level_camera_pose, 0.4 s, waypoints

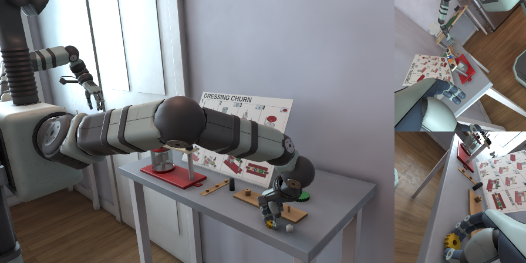R 160 457 708, 1 100 0, -24 0 97, 20, tips 13 22 104, 20 55 105, 6 55 105, -8 34 51. L -461 240 1335, 1 100 0, -81 1 59, 46, tips 13 -10 104, 20 -68 105, 5 -69 105, -8 -34 56. Base. Camera 469, -2 27 96, 100 7 0
R540614427501600500476500597020t500500500i500500500m500500500r500500500 L385560584501600500419501559046t500500500i500500500m500500500r500500500 B500500500

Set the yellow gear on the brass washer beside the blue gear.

R538609429500600500479500598005t501515496i499494498m500494498r500501497 Lt500501500r500500499
